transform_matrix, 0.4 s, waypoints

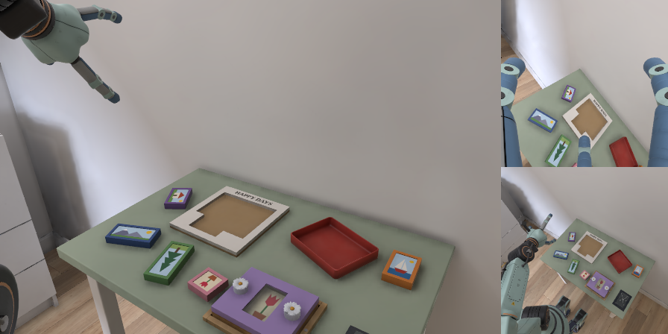R 335 203 418, 76 42 -50, 48 -87 1, 142, tips 0 -82 147, 71 41 147, -71 41 147. Base. Camera -83 -428 534, 73 52 -44, 57 -82 -4
matrix: 0.432 0.484 0.761 0.335 0.248 -0.875 0.416 0.203 0.867 0.009 -0.498 0.418; gripper: 0.142; thumb: 0.000 -0.082 0.147; index: 0.071 0.041 0.147; middle: -0.071 0.041 0.147
base: 0.000 0.000 0.000

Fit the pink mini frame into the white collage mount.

matrix: 0.431 0.484 0.761 0.337 0.248 -0.875 0.416 0.202 0.868 0.009 -0.497 0.314
